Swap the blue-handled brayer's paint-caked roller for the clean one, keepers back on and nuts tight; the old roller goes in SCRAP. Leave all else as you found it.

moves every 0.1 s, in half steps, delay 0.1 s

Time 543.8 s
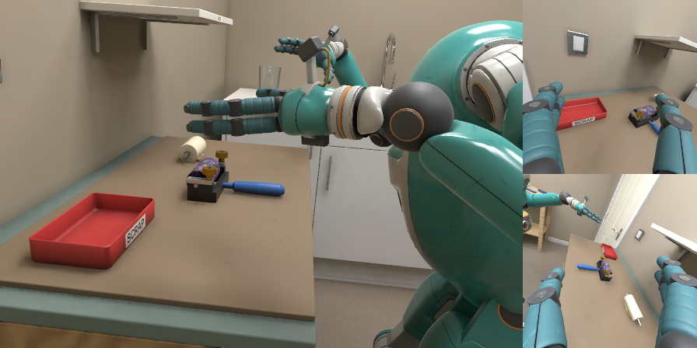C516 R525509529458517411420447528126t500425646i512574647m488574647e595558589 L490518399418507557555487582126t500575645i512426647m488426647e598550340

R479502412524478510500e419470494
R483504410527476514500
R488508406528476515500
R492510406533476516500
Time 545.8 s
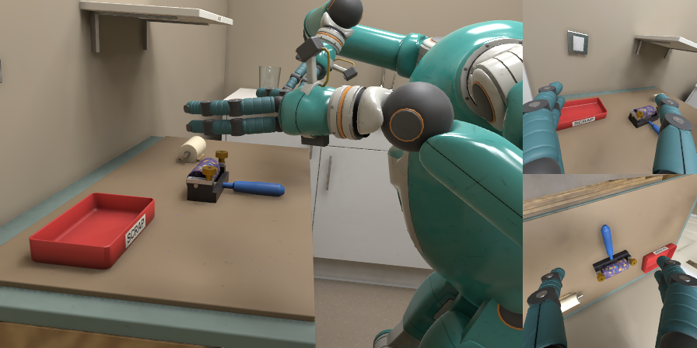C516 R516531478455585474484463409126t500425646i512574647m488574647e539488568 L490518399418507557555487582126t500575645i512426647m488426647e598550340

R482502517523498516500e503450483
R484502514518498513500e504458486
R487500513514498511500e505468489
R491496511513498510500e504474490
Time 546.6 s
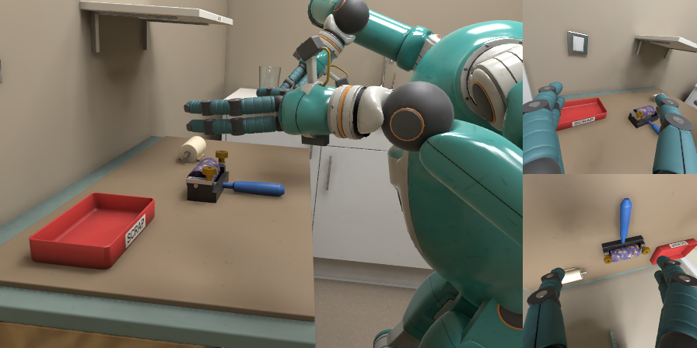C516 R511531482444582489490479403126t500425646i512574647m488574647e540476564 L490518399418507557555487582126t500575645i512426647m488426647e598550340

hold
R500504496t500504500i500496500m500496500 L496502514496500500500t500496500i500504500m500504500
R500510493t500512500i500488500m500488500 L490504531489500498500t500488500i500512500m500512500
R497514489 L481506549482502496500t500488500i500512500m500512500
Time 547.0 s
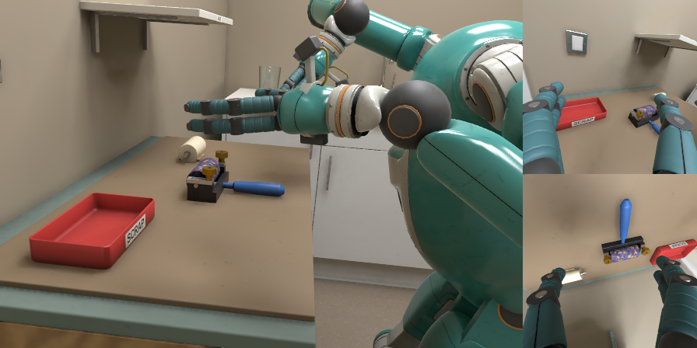C516 R511532482444582489490479403121t500430646i512568647m488568647e540477563 L489518402418509556555490583122t500570646i512431647m488431647e595550339

R497516486t500510499i500490499m500490499 L477506556479502496500t500490500i500511500m500511500e429464477
R498516485t500507499i500489499m500489499 L477504556479502496500t500493500i500511500m500511500e440404453
R498516487t500506500i500489500m500489500 L480506551480504497500t500495500i500511500m500511500e448358447
R500512488t500506500i500488500m500488500 L482506552480504497500t500495500i500511500m500511500e442364461
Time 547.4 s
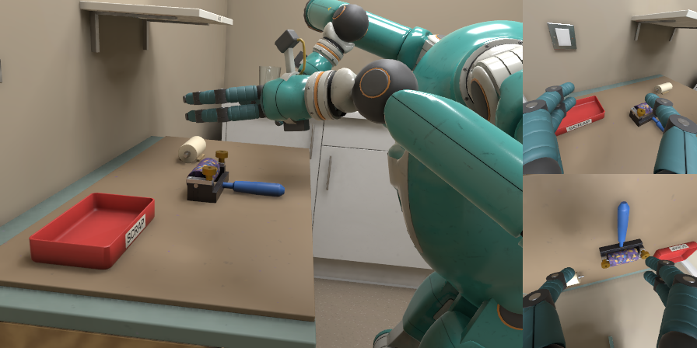C516 R511535479444582489490479403095t500442645i512554646m488554646e537478560 L484519414419520556557501582095t500558646i512446647m488446647e582531331

R499516490t500506500i500487500m500487500 L482508552482504496500t500494500i500511500m500511500e427398488
R497512489t500508500i500488500m500488500 L480504551482504496500t500492500i500511500m500511500e425426500
R499512490t500508500i500488500m500488500 L481506549482504496500t500492500i500511500m500511500e426434509
R500510488t500509500i500489500m500489500 L481504549483504497500t500491500i500512500m500512500e427430516
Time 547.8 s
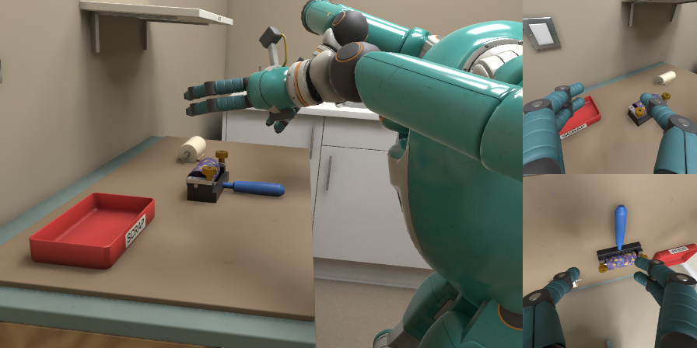C516 R510538476444582489490479403072t500450646i512539647m488539647e536480557 L480521425422530554560511580074t500550646i512459647m488459647e565513330

R500512488t500509500i500495500m500495500e494504491 L482504548483504497500t500491500i500512500m500512500e430422522
R499516490t500509500i500496500m500496500e492510490 L485510543482504496500t500491500i500511500m500511500e436440524
R498506492t500510500e497502493 L487504537483504497500t500491500i500506500m500506500e443474524
R500510493t500506499i500494499m500494499e495508492 L489506533484506495500t500489500i500504500m500504500e444510522
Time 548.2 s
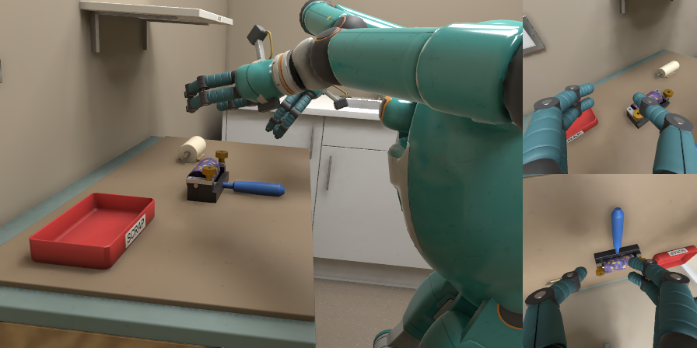C516 R510540474444582488490479403055t500461646i512533647m488533647e534481555 L477523434424539552562520576051t500540646i512472647m488472647e552501335

R500510493t500502500i500499500m500499500 L490506536483506497500t500488500e439536526
R498510492t500504500i500497500m500497500 L491506537483506497500t500494498i500507498m500507498e437542534
R498506492t500514498i500491499m500491499 L490504539483506497500t500497500i500501500m500501500e438536535
R498508492t500503500i500498500m500498500 L489508548478510494500t500498500
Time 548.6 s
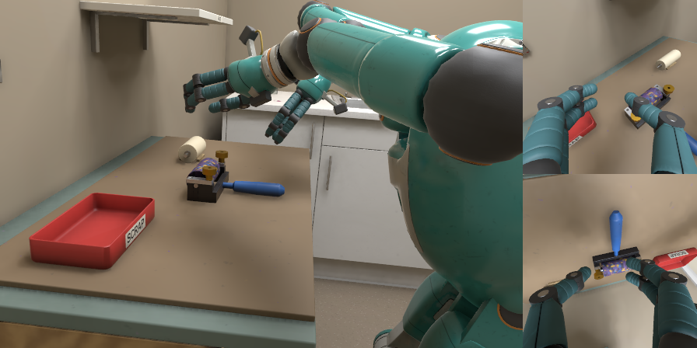C516 R510542472444582488490479403043t500468645i512528646m488528646e533483553 L475524442427547550565527571037t500530645i512476646m488476646e539509342

R499516490i500504500m500504500 L488518565464516490500
R498516487t500495501i500506501m500506501 L487518579455522489500t500498500
R498516487 L491524586448530485500i500499500m500499500
R498514487 L500530587442538480500
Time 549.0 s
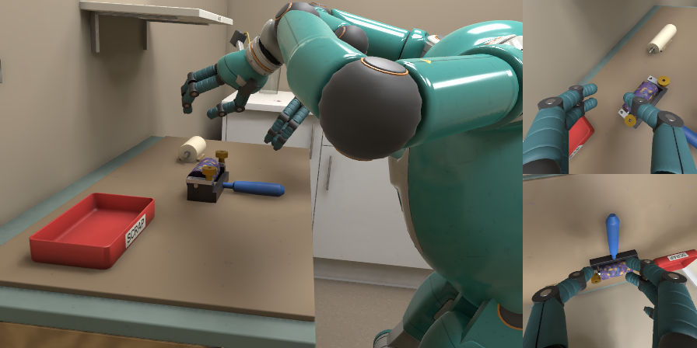C516 R510546470444582489490479403046t500468645i512531647m488531647e531485550 L473529458440568542578540548037t500528646i512474647m488474647e517511362

R499514490 L509534581439544477500
R500516493 L514536572440548475500
R500520496 L518536563447550472500
R500522496 L522536556453552469500
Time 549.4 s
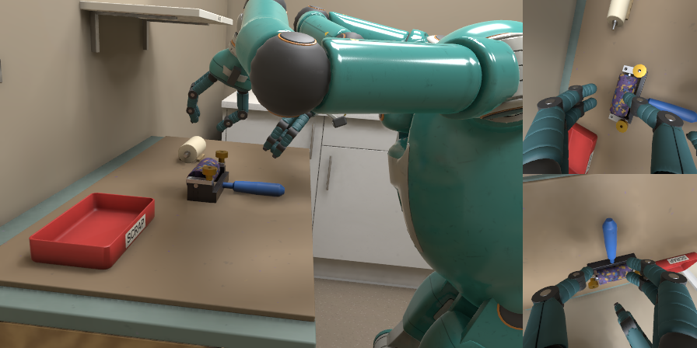C516 R509549468444582488490479403047t500467645i512531647m488531647e530488548 L477538473466591523594534500037t500528646i512474647m488474647e504506388

R499522497 L521534546461548469500
R499522497 L518530539467544473500
R501520498 L515526533477536476500
R500516500 L514522527484528481500
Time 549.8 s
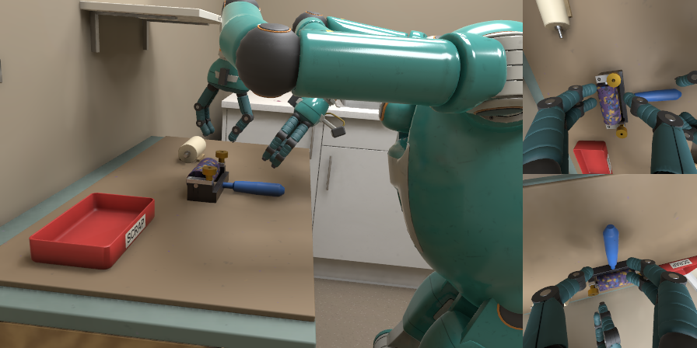C516 R509554468444582488490479403047t500467645i512531647m488531647e529491547 L482545482492600506592510463037t500528646i512473647m488474647e501504407

R500512500 L509514520490520486500e498490537
R500508500 L504508512494512491500e501482522
L501504506496506495500e501488510
hold
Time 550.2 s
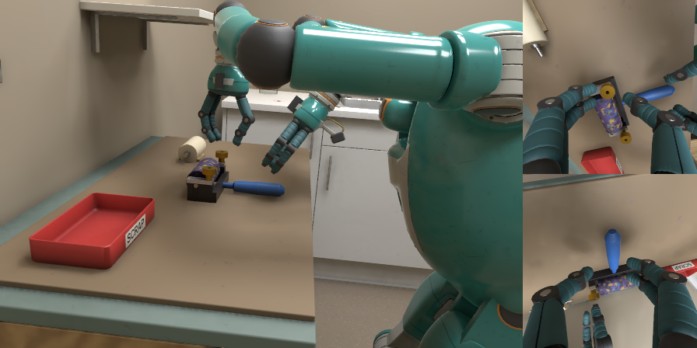C516 R509556468444582488490479403047t500467645i512531647m488531647e529492547 L483547485500600500588500453037t500528646i512473647m488474647e501502413

hold
hold
R500500500
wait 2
R499512494i500499500m500499500
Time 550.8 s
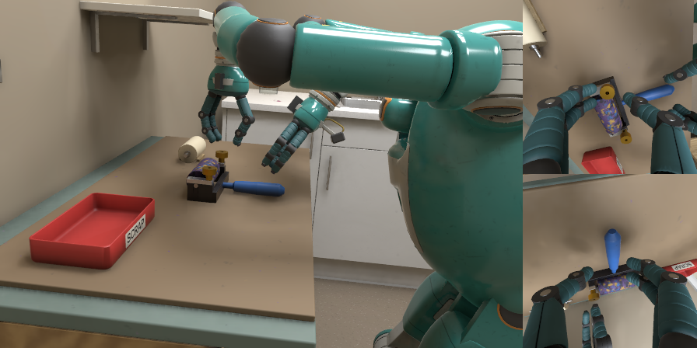C516 R509556468444582488490479403047t500467645i512531647m488531647e529492547 L483547485500600500588500453037t500528646i512473647m488474647e501502413

R496524488t500504499i500496499m500496499
R495530485501498498500t500503500i500497500m500497500
R491530488t500504500i500497500m500497500e496514488
R489528491t500508499i500494499m500494499e496512491
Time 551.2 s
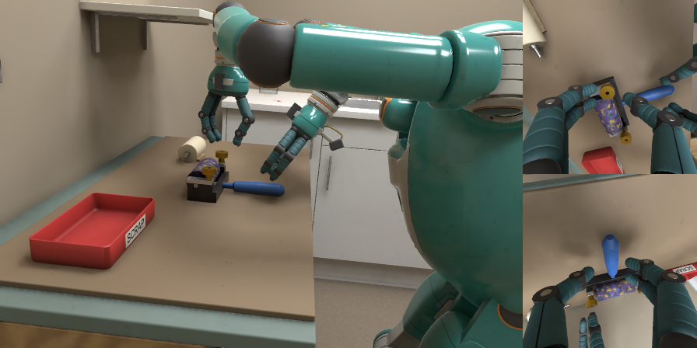C516 R508561465445582488490480403042t500470645i512529646m488529646e528496544 L483547485500600500588500453037t500528646i512473647m488474647e501502413

R488524493t500502500i500498500m500498500
R490520496t500498500i500501500m500501500
R489514498t500496501
hold
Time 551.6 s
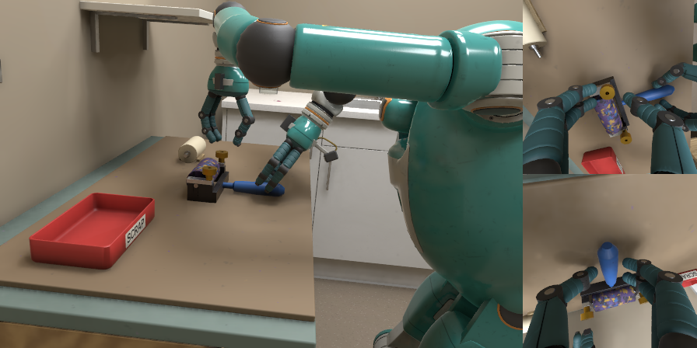C516 R506565464445582488490479403037t500472645i512527646m488527646e528499543 L483547485500600500588500453037t500528646i512473647m488474647e501502413

hold
Rt500504500i500496500m500496500
Rt500512500i500489500m500489500
Rt500512500i500489500m500489500
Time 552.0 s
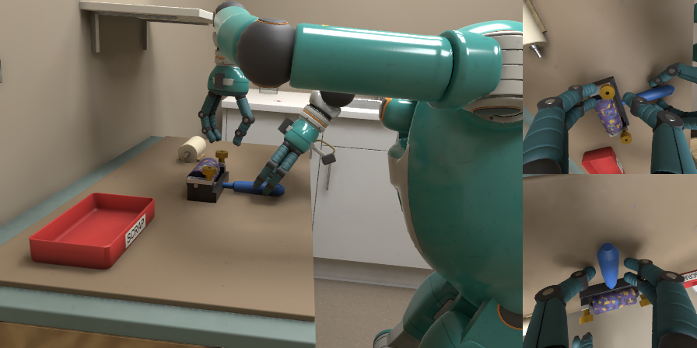C516 R506566464445582488490479403036t500473646i512526646m488526646e528499543 L483547485500600500588500453037t500528646i512473647m488474647e501502413

Rt500503500i500498500m500498500
Rt500506498i500496499m500496499
Rt500510495i500492497m500494497
Rt500512495i500490497m500492497
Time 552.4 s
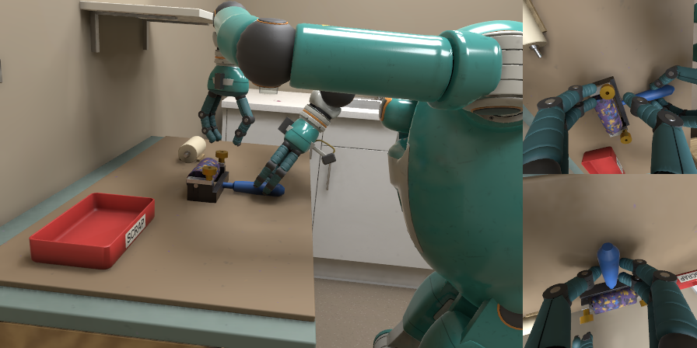C516 R506566464445582488490479403021t500480645i512520646m488518646e528499543 L483547485500600500588500453037t500528646i512473647m488474647e501502413

Rt500512496i500489497m500493498
hold
Rm500495499
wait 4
R501500498
hold
hold
L499502497500510500500
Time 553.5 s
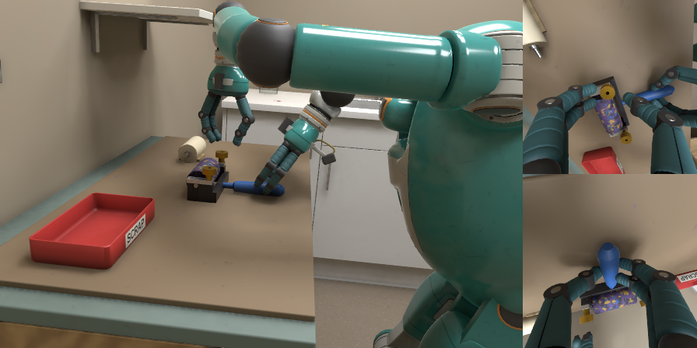C516 R506566464444582488490479403018t500482645i512519647m488515645e528499543 L483547485500600500588500453037t500528646i512473647m488474647e501502413

L499504497501522498500
L498508496501532498500
L495508497500540500500
L496510495500544500500
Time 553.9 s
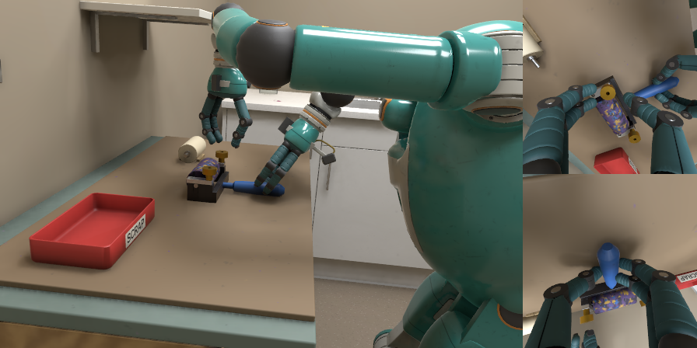C516 R506566464445582488490479403018t500482645i512519647m488515645e528499543 L482548484500600500575500434037t500528646i512473647m488474647e501503413

L498510496500546500500
L498510496500542500500
L498508496500534500500t500496500i500504500m500504500
L498512496500524500500t500494499i500505499m500505499
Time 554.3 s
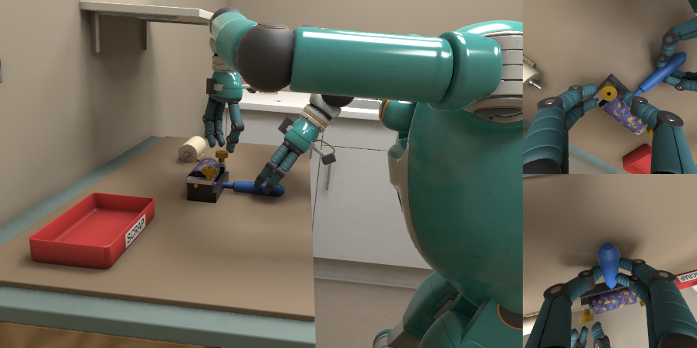C516 R506566464445582488490479403018t500482645i512519647m488515645e528499543 L482550483500600500552500415036t500527646i512474647m488474647e500504412

L498516499500514500500t500497500i500503500m500503500
L500516500500508500500
L502514501t500497500i500504500m500504500
Lt500495500i500505500m500505500
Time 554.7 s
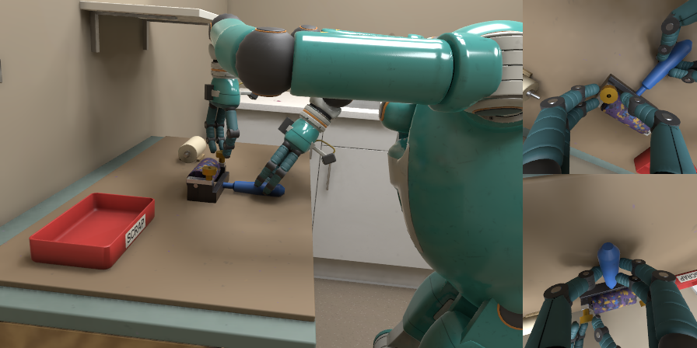C516 R506566464445582488490479403018t500482645i512519647m488515645e528499543 L482553483500600500546500411028t500523645i512478647m488478647e501505412

L500502500t500495500i500505500m500505500
Lt500495500i500505500m500505500
Lt500495498i500504499m500503499
Lt500488494i500509496m500509496
Lt500481491i500514494m500513494
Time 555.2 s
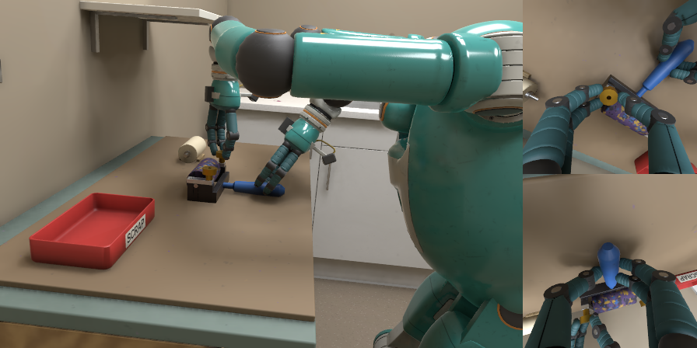C516 R506566464445582488490479403018t500482645i512519647m488515645e528499543 L482554483500600500546500411019t500519645i512482647m488483647e501506411

Lt500483492m500512495
Lt500482492i500513495m500512495
Lt500481492i500514495m500514495
hold
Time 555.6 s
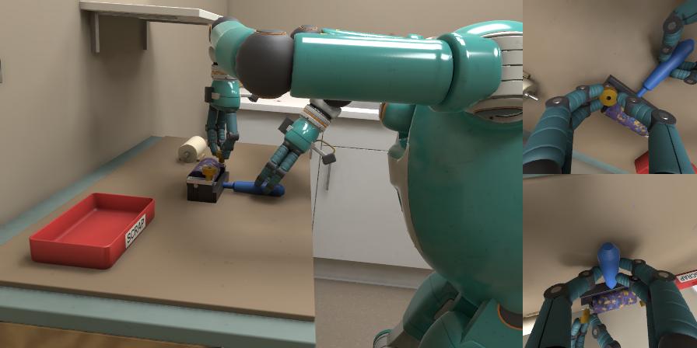C516 R506566464445582488490479403018t500482645i512519647m488515645e528499543 L482554483500600500546500411016t500517644i512484646m488484645e500506411

hold
Ri500489496
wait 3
L502496501500452500500
L502496501500402500500
